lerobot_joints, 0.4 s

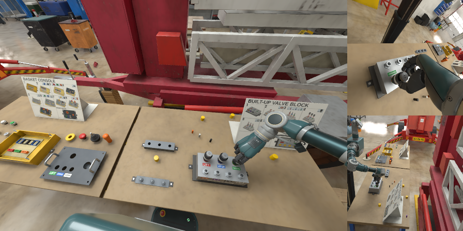R joints 82 67 -104 97 121 -81 -112, 396 -268 145, 1 1 -100, -69 72 0, 33, tips 15 22 124, 24 69 125, 6 72 125, -10 41 62, -22 39 56. Torso joints 828. Base. Camera 129 9 696, 64 13 -76, 19 -98 0
{"j1.pos": 82.5, "j2.pos": 66.9, "j3.pos": -103.8, "j4.pos": 97.0, "j5.pos": 120.9, "j6.pos": -80.5, "j7.pos": -112.2, "grip.pos": 35, "thumb_x.pos": 14.5, "thumb_y.pos": 21.8, "thumb_z.pos": 124.4, "index_x.pos": 23.7, "index_y.pos": 68.8, "index_z.pos": 124.9, "middle_x.pos": 6.0, "middle_y.pos": 71.8, "middle_z.pos": 125.2, "ring_x.pos": -10.2, "ring_y.pos": 40.7, "ring_z.pos": 62.0, "little_x.pos": -22.1, "little_y.pos": 39.3, "little_z.pos": 56.1, "t1.pos": 827.9, "forward.pos": 0.0, "left.pos": 0.0, "turn_left.pos": 0.0}

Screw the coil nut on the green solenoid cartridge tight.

{"j1.pos": 82.5, "j2.pos": 65.5, "j3.pos": -103.6, "j4.pos": 96.5, "j5.pos": 119.5, "j6.pos": -83.5, "j7.pos": -115.5, "grip.pos": 35, "thumb_x.pos": 14.4, "thumb_y.pos": 21.8, "thumb_z.pos": 124.5, "index_x.pos": 24.1, "index_y.pos": 70.8, "index_z.pos": 124.8, "middle_x.pos": 6.0, "middle_y.pos": 72.3, "middle_z.pos": 125.4, "ring_x.pos": -10.1, "ring_y.pos": 40.7, "ring_z.pos": 64.8, "little_x.pos": -20.9, "little_y.pos": 39.4, "little_z.pos": 59.6, "t1.pos": 828.0, "forward.pos": 0.0, "left.pos": 0.0, "turn_left.pos": 0.0}
